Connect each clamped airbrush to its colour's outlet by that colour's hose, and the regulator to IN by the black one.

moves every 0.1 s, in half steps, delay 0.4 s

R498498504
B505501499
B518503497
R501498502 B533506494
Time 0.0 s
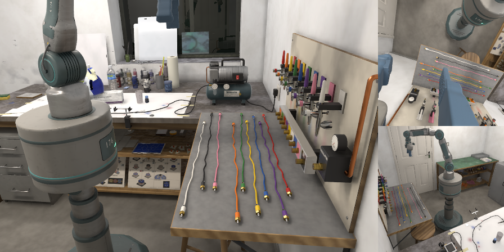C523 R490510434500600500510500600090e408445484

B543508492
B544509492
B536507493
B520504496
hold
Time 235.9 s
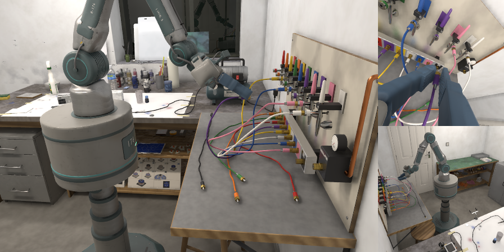C523 R549563460580549466479469407013e447451492

R536496496500498500500
R519496497
hold
hold
hold
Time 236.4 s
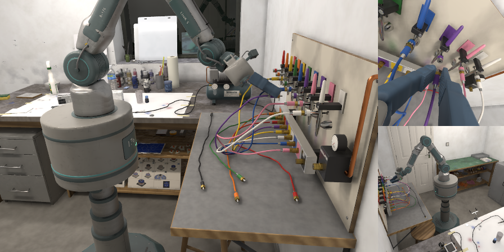C523 R571564461581549468482469407013e459458492

hold
hold
R497498499
hold
R497498499
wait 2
R504496499
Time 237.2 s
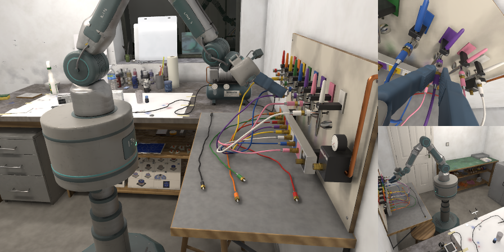C523 R574564461581549468482469407013e460459492

R509496499
R511496498
R511496498
R509498499
R509498499500498500490
R510496501
R513494498
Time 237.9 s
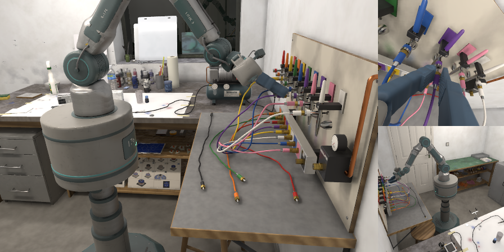C523 R575564460581549468482469407013e461459492

R518494498
R522494497499502498495
R527494494
R530494495499500496500
R534494494
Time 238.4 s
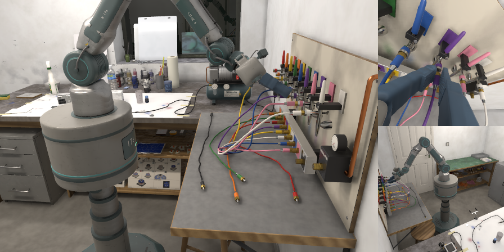C523 R577564460581550469484469406011e463460491

R536494493
hold
hold
R517496496
R508496497498500494506
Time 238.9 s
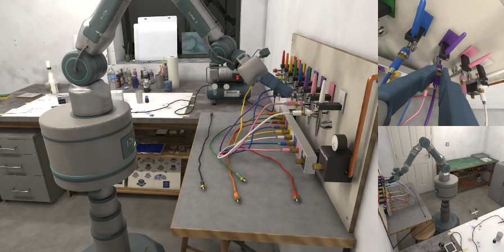C523 R578564460580552469484469406011e464461491

R496498498
R490498499
R487498499
hold
hold
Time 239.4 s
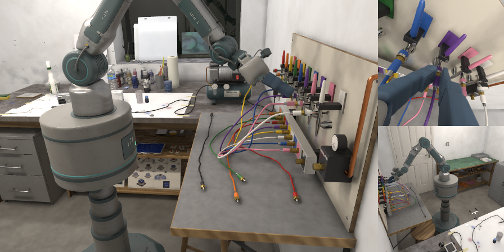C523 R579564460580551469483469407011e464461491

hold
hold
R496496501500500500500
hold
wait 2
R498498501
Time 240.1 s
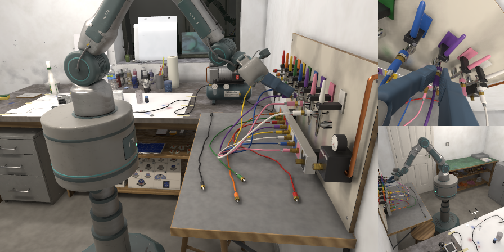C523 R579563460582548469483469407012e463460491

hold
hold
hold
R497498499500500500510
hold
hold
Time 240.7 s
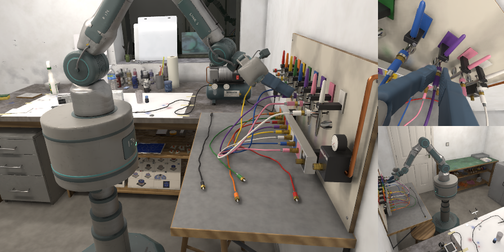C523 R579563460582549469483469407012e463461491

hold
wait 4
R494492502500500500522
R478474500501502502500
R455458494
R424458483503508501500
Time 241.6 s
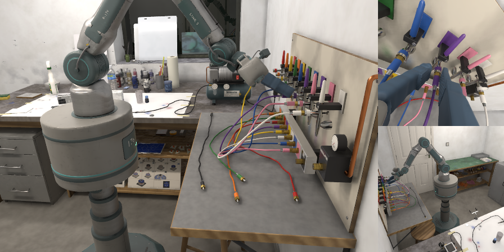C523 R579564460582549469483469407022e463461491

R403474468506516498500
R397492448508526497500
R398506426511532498500
R413520404512536497500
R429530389511538495500
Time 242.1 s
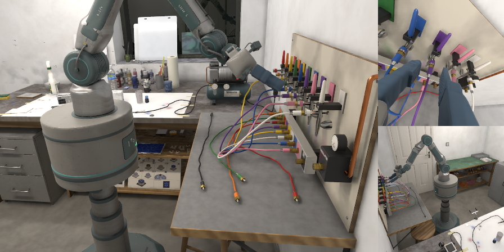C523 R568557458580550466479470407044e455455492

R442542383511540495500
R452552383511540495500
R473568393510540493500
R498586410509540492500
R530602440507534493500
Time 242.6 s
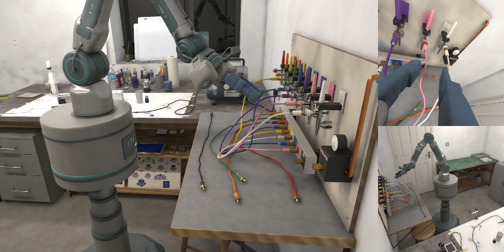C523 R546561435570551450452480414044e446451488

R553608468506526494500
R566608488504520495500
R570604497502516496500
R560592504502512496500
R549582509501508497500
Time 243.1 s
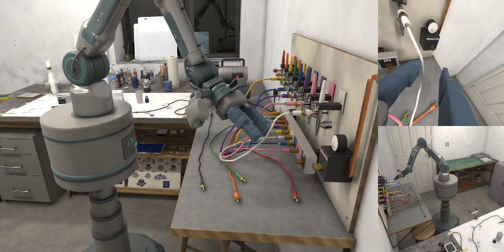C523 R546582413554553434427491432044e463464476

R535572510501506497500
R529566512
R521558510
R515546509500500500500
R509524506
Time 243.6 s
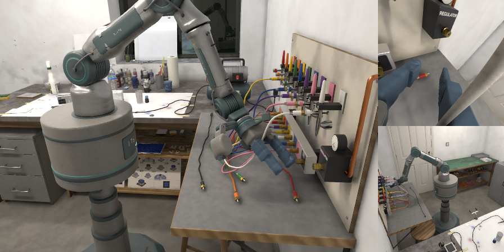C523 R561607412548553429419495442044e484487473

hold
R499498503
hold
R502500499
R511508488
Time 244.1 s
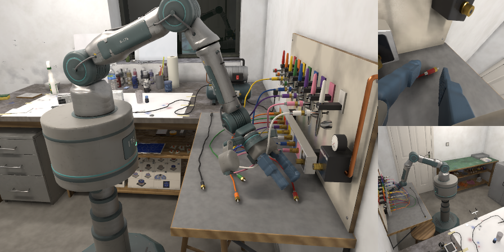C523 R566618414547553429418495443044e492500473

R520518475
R521524474
R517522479
R508520490
R502518499499500498494
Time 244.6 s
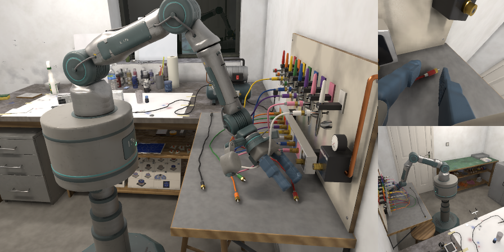C523 R567620412547553429418495442044e492501473

R498510504498500501500
R497508507498500504490
R496508508497500507493
R494508509497500507491
R493508512497500507500
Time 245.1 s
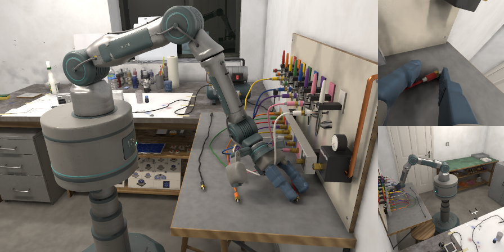C523 R571625408547552429418496442039e494509470

R491508511496500508494
R492508513495500511500
R492510513496500512491
R492510513494500513500
R492510513494500513500
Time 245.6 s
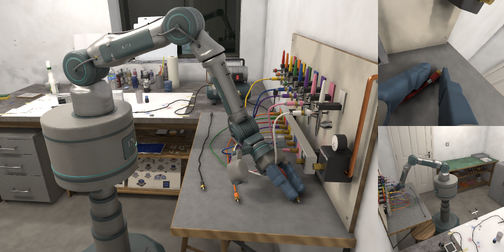C523 R571625409545552427418491443021e495509471

hold
R492510510501500504497
hold
hold
R493504507502500503506
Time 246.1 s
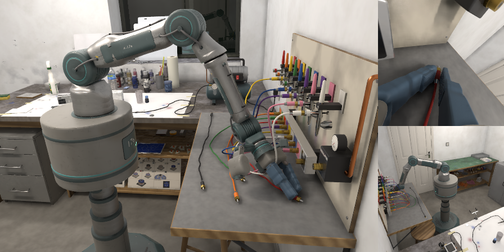C523 R571625410540550424419480444012e496511474

R493498507502500503532
R491482508503498501500
R491466508502498496500
R487466513508500490500
R480476518513502484500
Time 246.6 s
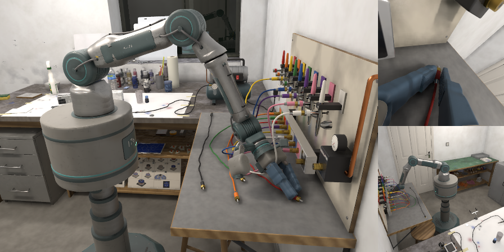C523 R570625410540551424419480444011e496511474

R481486515512500482500
R485490510508500487500
R492494505506500494500
hold
hold
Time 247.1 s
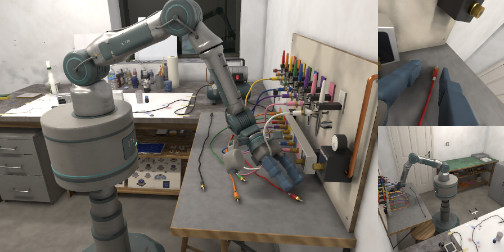C523 R567619413544553427418490443044e493503474

hold
R509504489496494505476
R522512476491488508500
R526520471491486511500
R522522476492488510500
R512520485
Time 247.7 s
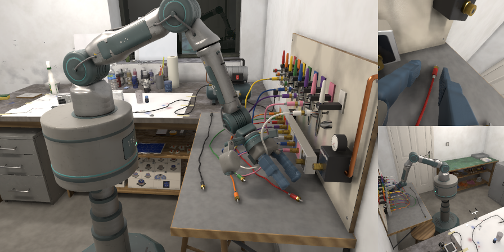C523 R566619414547553429418496443044e492501473

R504520495497498502490
R501510502493500504500
R501506504492500510496
R498508504494500509500
R498508504
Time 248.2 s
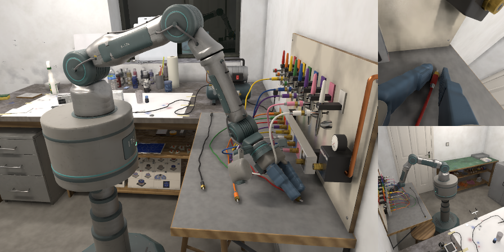C523 R572624408549552431425486436020e494508469

hold
hold
R489478505500498500500
R477448508500496500500
R449416514498492501500
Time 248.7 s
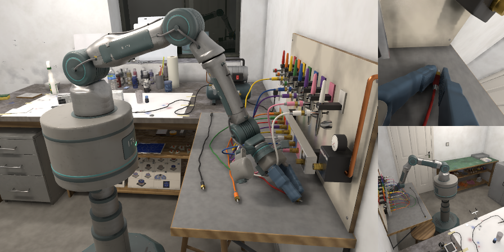C523 R572625408547551428425479437012e495510470

R420408524498488501500
R404404529498484501500
R403406528499484503500
R405406527498484504500
R404406529497484502500
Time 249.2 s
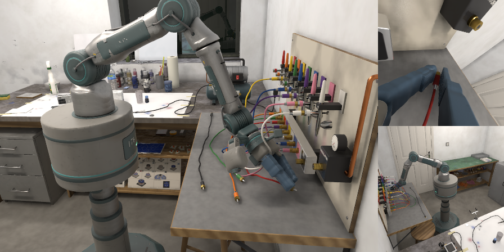C523 R566614410550551430429478433012e491500471

R406408535497484502500
R411410547498484501500
R424420569498482501500
R438434598497482499500
R456452622496482498500
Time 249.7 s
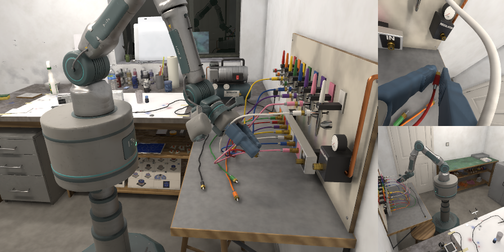C523 R541590417559551438440476424012e471472472

R467464639496482493500
R466472649495484489500
R459470656490484485500
R488494503499500498500 B500500500
R475508490
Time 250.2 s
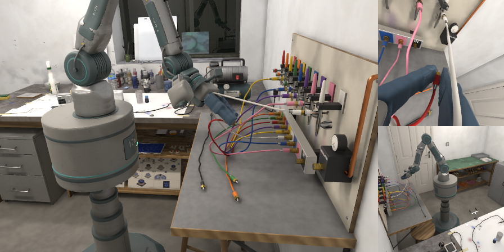C523 R531575437563556446452473416012e450453485

R463498513
R485486529489500491500
hold
hold
R476488518
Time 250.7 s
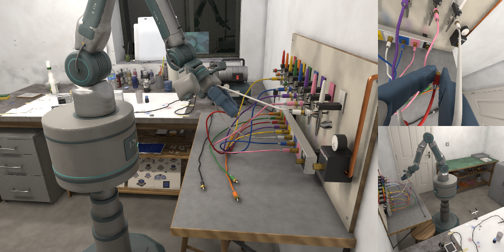C523 R533573446563561452456477413012e445450490

R480490518
R480490518
R481490515
R481490515
R483490514
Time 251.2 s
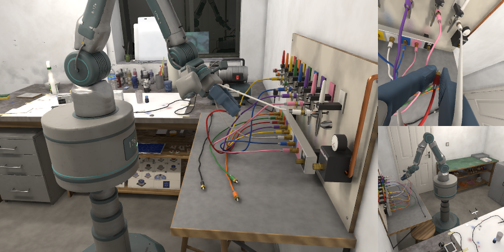C523 R534573446562562452457477413012e445450491

R484490515
R484490513
R484490513
R488492510
R499496496491506489500
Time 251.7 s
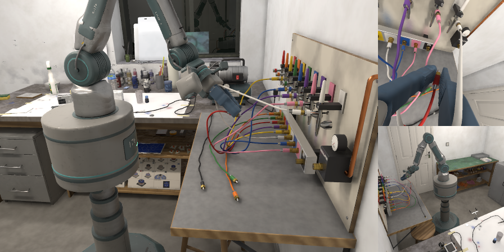C523 R535574445563561452456476413012e446451490

R512500478492512488500
R522508464493518490500
R529518452495520492500
R529534438498526494500
R521544426498530494500
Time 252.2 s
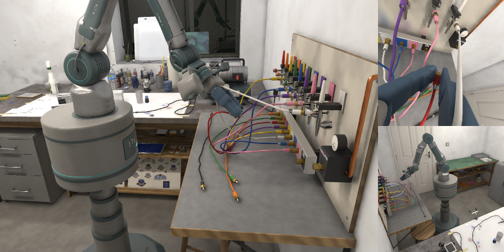C523 R536574443563559449454476415012e449452490

R513548425498534494500
R509548427498534494500
R509548427498534494500
R508550428498532494500
R509554434498530494500
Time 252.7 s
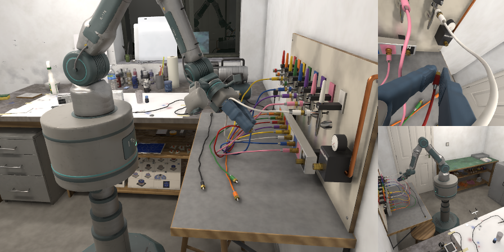C523 R542581428554553435435477428012e463461484

R513556439497526495500
R515558447498522497500
R516558451498518497500
R516558458498516497500
R516558463498514497500
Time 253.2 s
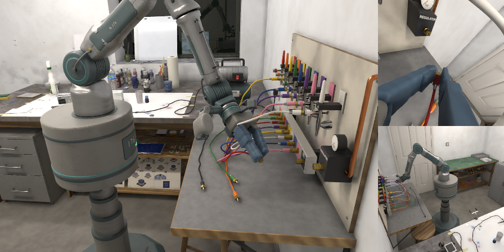C523 R545596410535550421416480450012e478477476

R515552471499510498500
R508542480499506498500
R503530491
R501524497500502500500
R500520500
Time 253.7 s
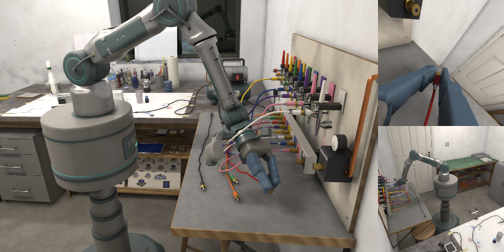C523 R550612398523548415408482464012e489496470

R500520500500500500524
R500510500
hold
R498496504
hold
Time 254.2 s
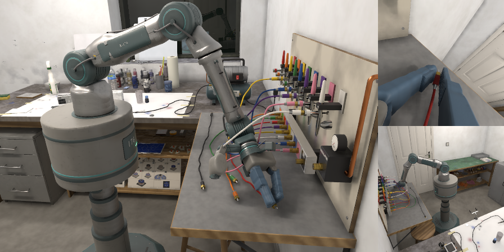C523 R551620395521548415407482467012e492506467

hold
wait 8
R495486503501500504500
R490476507502498511500
R481468510504496521500
R471470514507496529471
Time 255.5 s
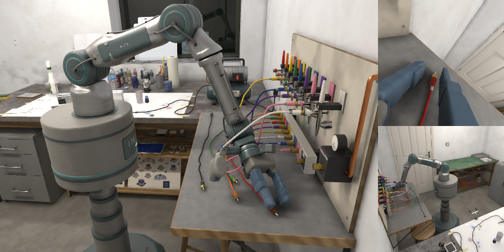C523 R551621395522548415408482466036e493507467

R466482518509496535500
R465494523511496536500
R464504526513494534500
R465506528515492533500
R466510532518490534500
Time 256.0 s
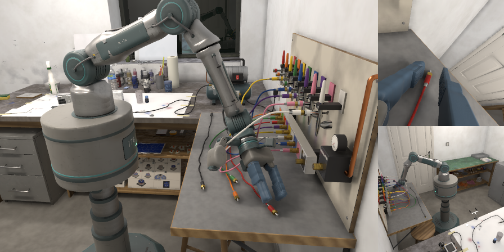C523 R548616397516553417412470464036e490501468

R468510535519490533500
R470510539520488530500
R474510541521486529500
R477508541522484526500
R479510545524484525500
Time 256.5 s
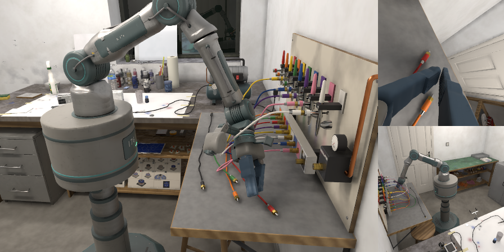C523 R539618403503566425427450453004e488495470

R481508548523482523500
R487506549524480522500
R490504550525478520500
R491504549525476517500
R493502548524474515500
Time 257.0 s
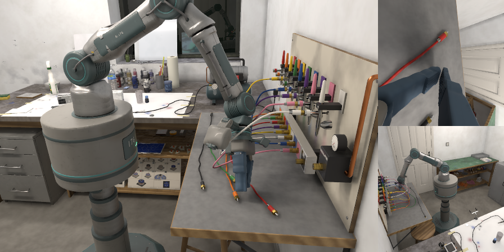C523 R533621413493578438448444435004e486491472

R496500545523472513500
R499498542520470513500
R498498537519468511500
R500498533517468511500
R500498529517466511500
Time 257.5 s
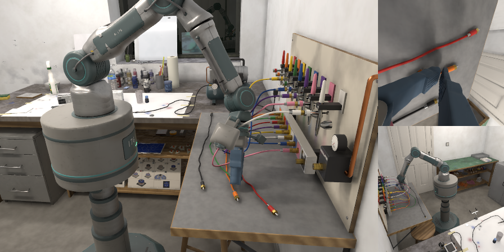C523 R530623426490589455473454416004e484487473

R502496525514464510500
R500496519511464509500
R499496517508464509500
R497496514508464509500
R498496511507464510500
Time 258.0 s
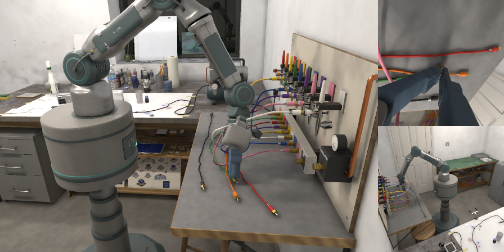C523 R531623435491594468503468405004e483485474

R497498507505464511500
R497498507505464511500
R497498507505462511500
R496496505504462509500
R496498505505464508500
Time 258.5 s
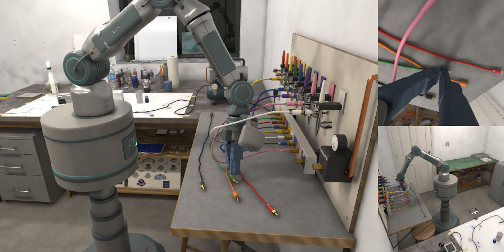C523 R531623439491596473533477408004e482484474

R496496505505464508500
R498498504504462509500
R498498504504462509500
R496498505504464509500
R496496505505464508500
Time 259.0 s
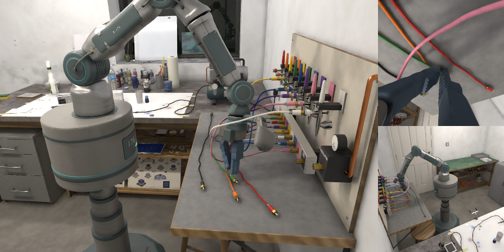C523 R531623440490596475565488425004e482484475

R496496505505462508500
R496496505505462508500
R496498505505462508500
R496498505504464507500
R496498505504464507500
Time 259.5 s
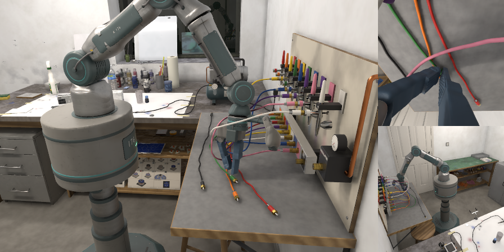C523 R530623441489597477587498451004e483484475

R497496507505462508500
R497496507505464508500
R498498504503470505500
R498498504501478502500
R497498502502486499500
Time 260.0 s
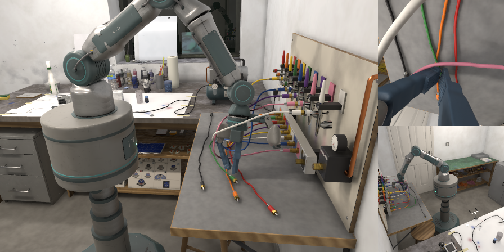C523 R530623442488597478598508482004e482484474

hold
hold
hold
R503498498498500497500
R508496495497500495500
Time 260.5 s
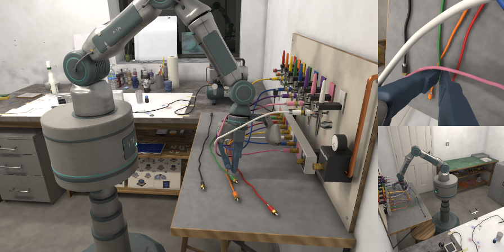C523 R530623442487597479599515506004e483484475

R514496488496500493500
R518496483496502493500
R521496481497502495500
R524496482497500495500
R524496482497500495500
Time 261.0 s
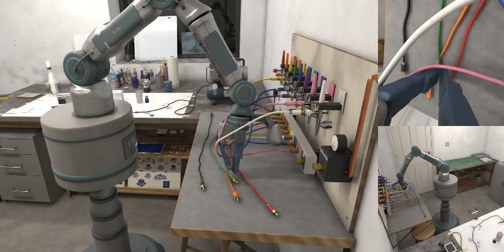C523 R531623441488597479599514506004e483485474

R520496482497502495500
R520496482495502496500
R520496482
R516496485498500497500
R509496489498500497500
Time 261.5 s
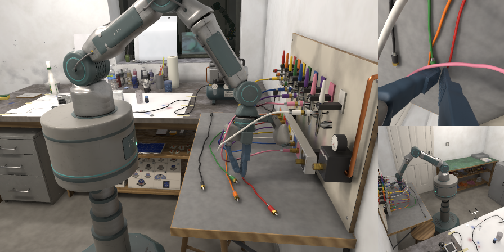C523 R537623436491597476599510504004e484487473

R504496495
hold
hold
hold
R486496512500504500500
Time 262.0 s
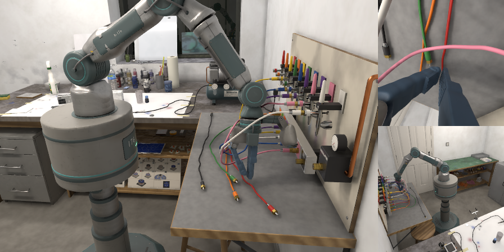C523 R541622432494596474600508503004e485489471

R473494520502508499500
R459490532503514498500
R452488536505520497500
R457490536503528493500
R472490530501534490500
R483490525500538488500
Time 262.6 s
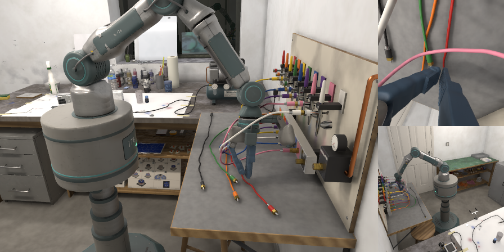C523 R539622434493596474600507501004e484487472

R490490521500538488500
R495492518500536488500
R497490517497536488500
R497492517497536488500
R499492517498536487500
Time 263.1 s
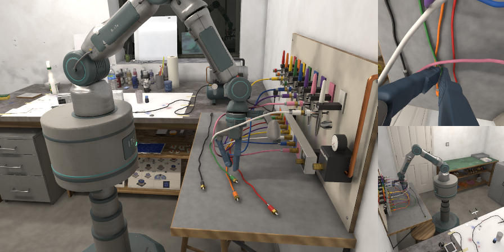C523 R530620441493597478597501475004e480481475

R499492517498536487500
R498490516500536488500
R498490516500536488500
R498490516500536488500
R497492517500536488500
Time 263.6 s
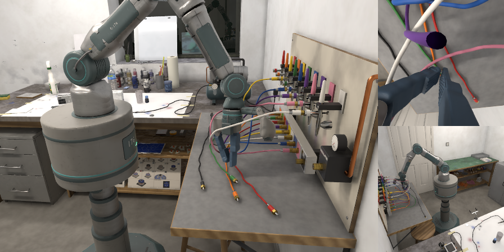C523 R530618446496598479582491444004e478478477

R497492517501536487500
R497490514501536487500
R498488511500536488500
R495490511501536490500
R497490509501536490500
